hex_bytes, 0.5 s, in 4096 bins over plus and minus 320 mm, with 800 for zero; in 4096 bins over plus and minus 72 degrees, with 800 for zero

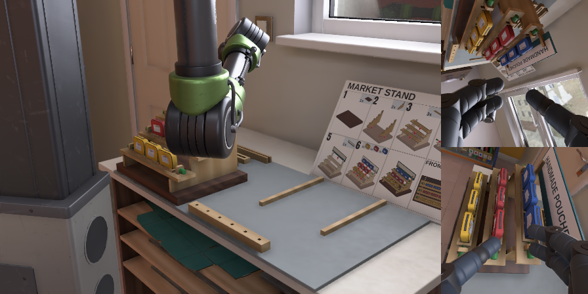R -54 299 1199, -28 62 73, 66 -43 61, 30, tips 0 -24 145, 12 23 147, -12 23 147. L -426 244 1408, 92 38 -10, 27 -41 87, 25, tips 0 22 146, 12 -20 147, -12 -20 147. Base. Camera 1419, -1 33 94, 100 3 0

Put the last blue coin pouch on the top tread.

8307596E77948D277AC2E800800800800800800800800800800800800800800800CDD800800800800800800800800800800800800
